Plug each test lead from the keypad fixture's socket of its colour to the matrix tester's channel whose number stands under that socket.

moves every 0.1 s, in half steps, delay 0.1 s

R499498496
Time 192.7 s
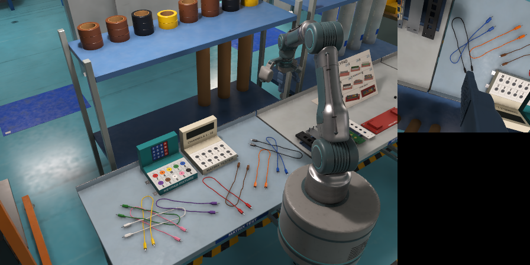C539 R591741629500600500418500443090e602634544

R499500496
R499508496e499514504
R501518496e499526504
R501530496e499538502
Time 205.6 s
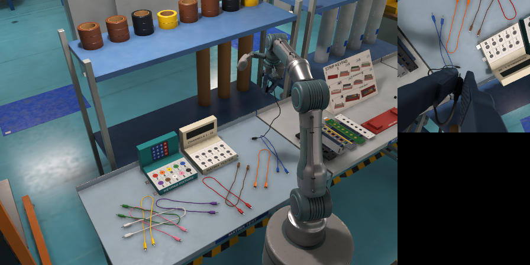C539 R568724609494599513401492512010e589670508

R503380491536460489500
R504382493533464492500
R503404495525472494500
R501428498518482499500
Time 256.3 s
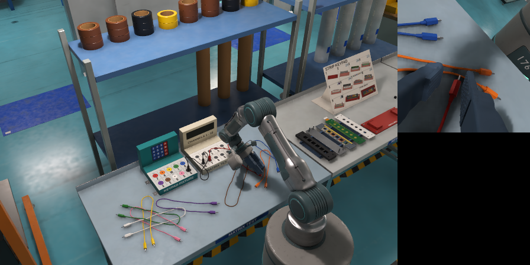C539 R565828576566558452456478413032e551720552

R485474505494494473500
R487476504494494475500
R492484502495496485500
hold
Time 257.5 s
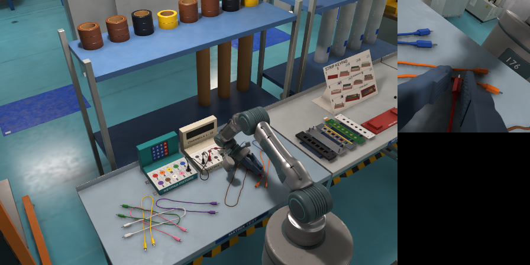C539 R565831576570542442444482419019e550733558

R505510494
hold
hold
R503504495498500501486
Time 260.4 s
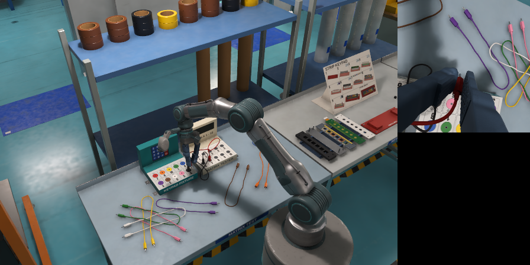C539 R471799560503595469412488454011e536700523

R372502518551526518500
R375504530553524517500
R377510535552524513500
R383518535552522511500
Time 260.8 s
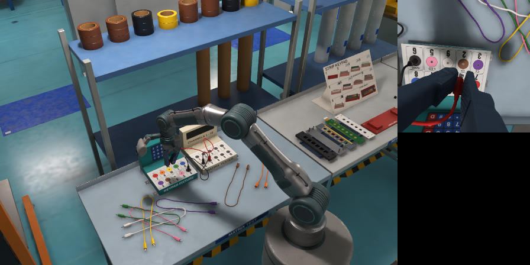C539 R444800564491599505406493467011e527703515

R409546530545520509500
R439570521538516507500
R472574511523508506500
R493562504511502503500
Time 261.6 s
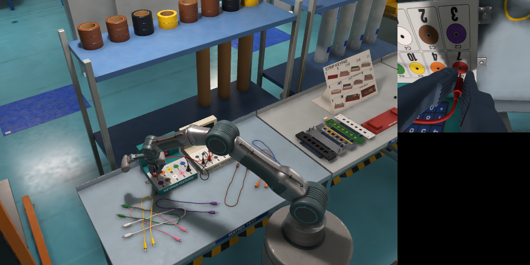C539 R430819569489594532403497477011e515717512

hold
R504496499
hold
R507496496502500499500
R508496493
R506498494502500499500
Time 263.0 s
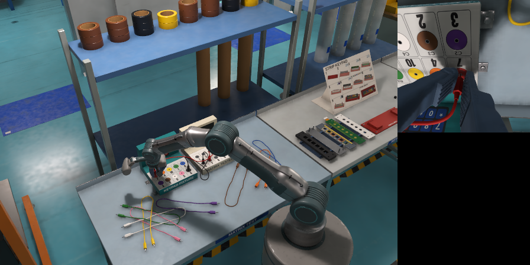C539 R431822568489594533403497477011e514717511

hold
hold
R504508499
R504518499
R504518499
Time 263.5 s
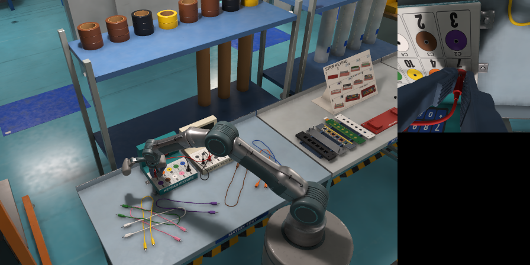C539 R431823568489594534403497477010e514718511

R504510499500500500510
R504504499500500500505
R504498499496500499500
R504494499484502495500
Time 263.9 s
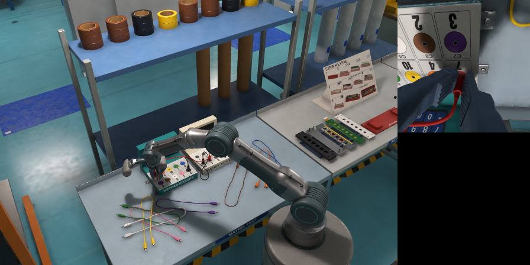C539 R431824568489593534403497477010e514718511

R504490499472502492500
R503490497465502490500
R505490496467500489500
R505494496479500494500
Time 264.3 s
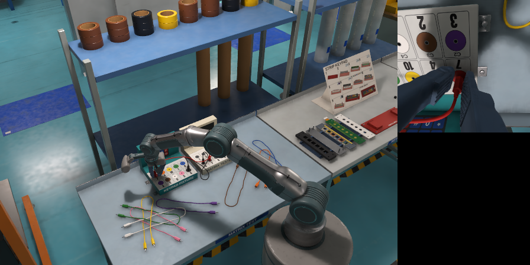C539 R431822568496599515402499479016e513727518

R503496497491500499500
hold
R504496501500500500484
R504496501
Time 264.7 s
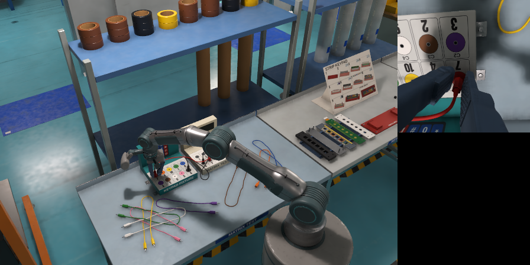C539 R431822568498600508402500478016e512729519

hold
hold
hold
hold
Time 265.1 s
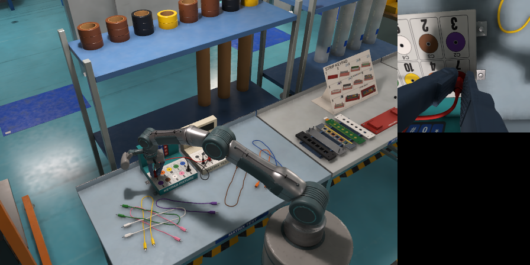C539 R431822568497600508402499478010e512729519

R506498498
R506508498
R506520498
R506532498
R506542498
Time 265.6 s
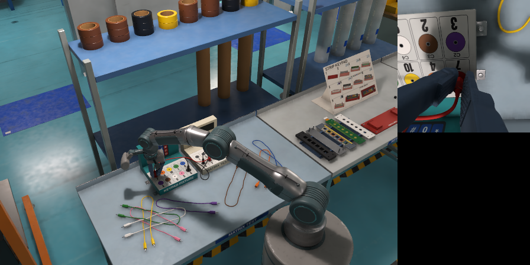C539 R431823568497600509402499478010e512729519

R506536500
R506534500
R506520500
R504504499
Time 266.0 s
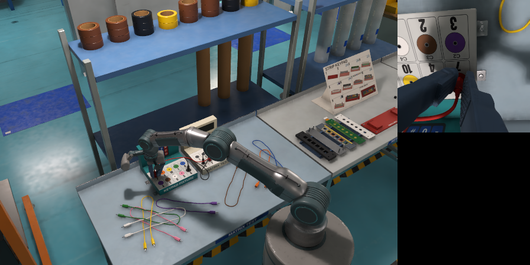C539 R431823568497599510402499478010e512730519

R504502499
hold
hold
R504498499
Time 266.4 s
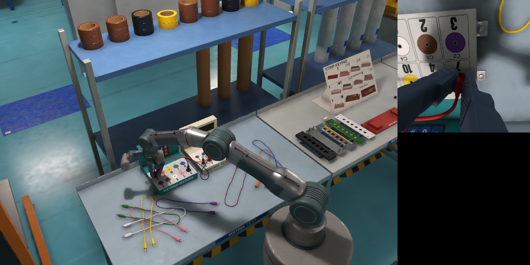C539 R431823568498600509402500478010e512730519

R504496499501500502510
R504496499501500502506
hold
hold
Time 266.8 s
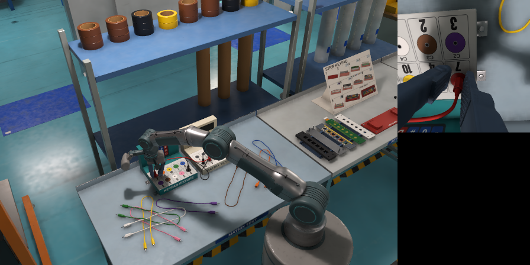C539 R431823568497600509402499478020e512729519

hold
R502494499
R502490499
R501478498
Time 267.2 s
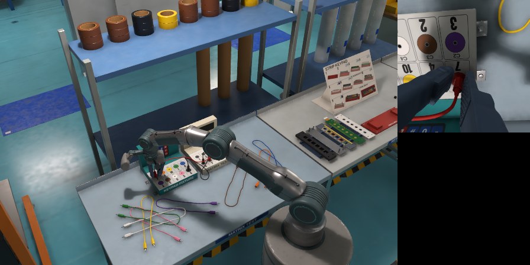C539 R431823568497600509402499478016e512729519

R501462498
R501434498498502501500
R501414491494506500500
R497408463484516503500
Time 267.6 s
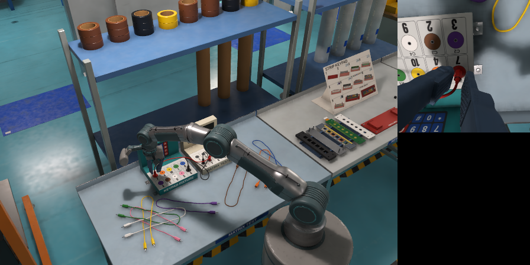C539 R430811567497600507402499480017e514724518

R493418429472526504515
R486448400463534509500
R483476384458538513500
R485494383457540517500
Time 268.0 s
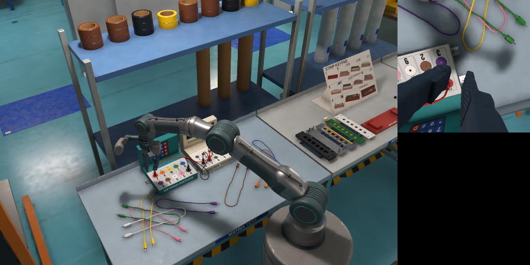C539 R427800549490598485401491504032e516717515

R485494390458542519500
R488494399460542520500
R489496407465540521500
R490498413467538523500
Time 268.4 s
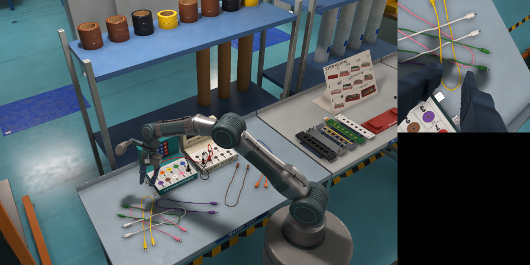C539 R424799527469589465408482536031e523705510

R491500417469538522500
R493502423473536521500
R492506427475534522500
R495508435479530521500
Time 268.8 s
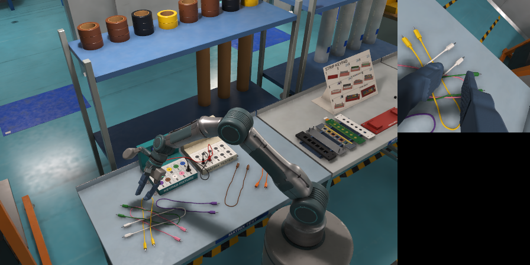C539 R421800511446574460425479562032e527697505

R497512442482528518500
R496512447486524515500
R498516452488522514500
R497518455488520514500
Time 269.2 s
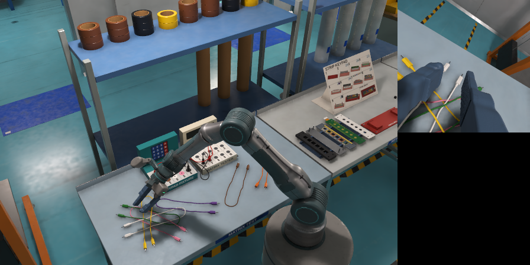C539 R420803500431563464440479577032e527695499

R498520459488520514500
R495524457490520514500
R492530461490520514500
R483540463488522516500
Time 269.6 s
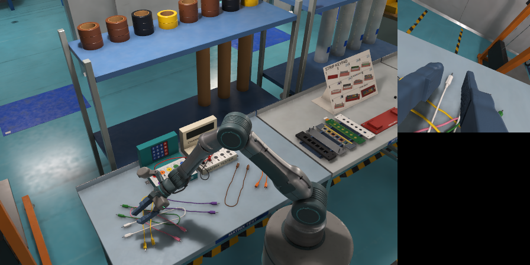C539 R418809491421553470454480587032e523697495

R475550472489524518500
R471552486492520515500
R472546496495516510500
R477532501
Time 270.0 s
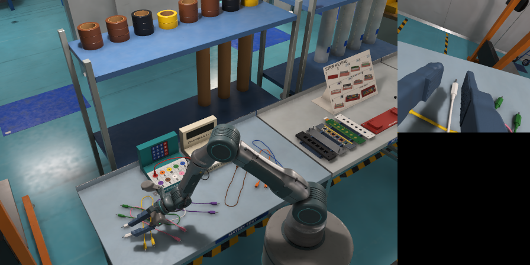C539 R412820487412543479469482593031e513708492

R487520500499502502500
R494506502
hold
hold
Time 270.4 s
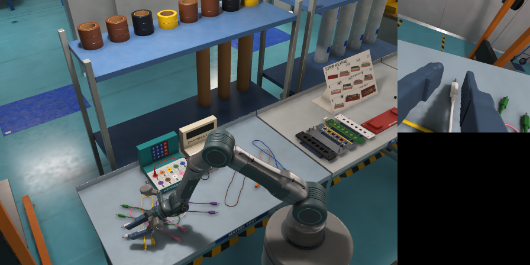C539 R410823487412542480470482594032e511712492

R504496499
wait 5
R500512500501490502490
R496528499501480502487
R490534501498484501500
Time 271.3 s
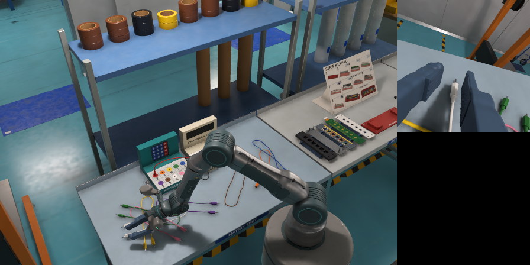C539 R410825487412542476466482592022e509715494

R485528498
R489522497
R493518498
R498508499
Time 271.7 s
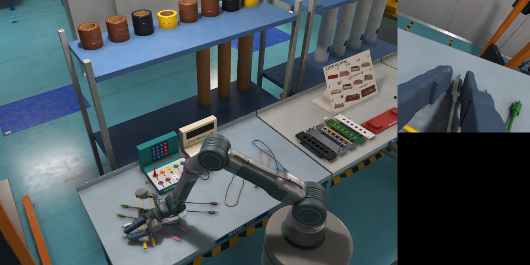C539 R407831487414541471461483590018e507721496

hold
R498506501502500499497
hold
hold
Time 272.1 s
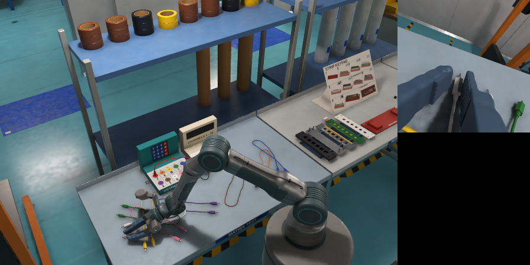C539 R406831487414542470461483590016e506721496

hold
R500504500502502501485
hold
hold
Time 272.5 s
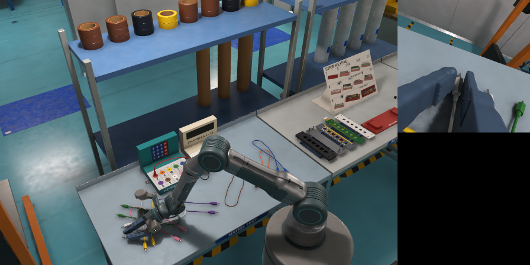C539 R406832487414542471461483590011e506722495

hold
hold
hold
R502482501500500500500
R504458499500498500500
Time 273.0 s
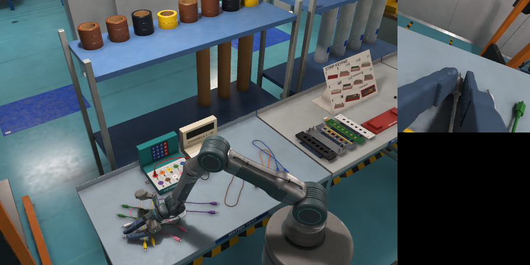C539 R406832487414542471461483590011e507721495

R506424498500492500500
R508400500501484498500
R516390505503476495500
R526390509504472493500
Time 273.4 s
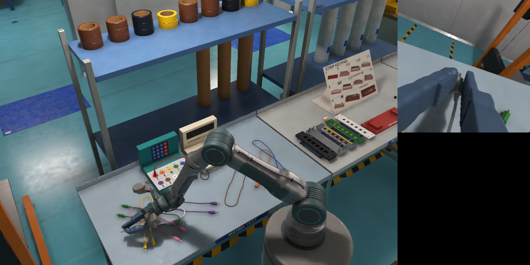C539 R407816487417543465454483587011e515708497

R540398513506470492500
R549404516507470489500
R556410520509468489500
R560410519511464488500
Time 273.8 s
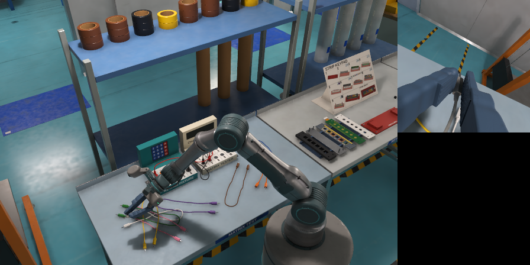C539 R415796490429550451436482575010e527695499

R565410520514462485500
R567406521518460484500
R572402522524456482500
R573398522528454483500
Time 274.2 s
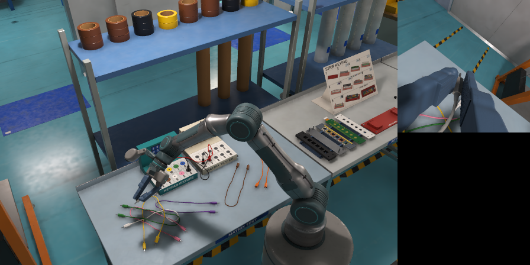C539 R428777495450563440417482552010e537687500

R575396521535454483500
R576398523539456484500
R576400523543456485500
R575402521546458486500
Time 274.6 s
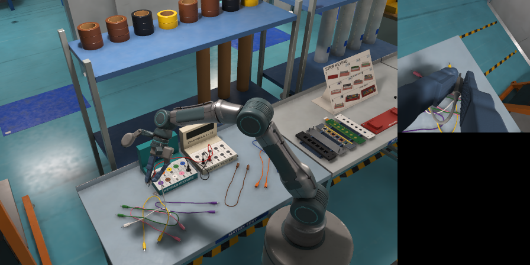C539 R444757500476582448403483519010e545680495

R573404520547460490500
R571404520548462494500
R567402519551464497500
R559396515554466498500
